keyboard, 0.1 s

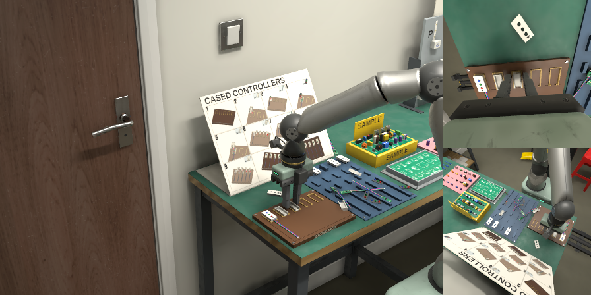R 176 831 1307, 0 100 -1, 83 1 56, 26. Camera 857, -1 45 89, 100 2 0

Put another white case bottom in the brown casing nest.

> d1 r5 w2 e1 l1
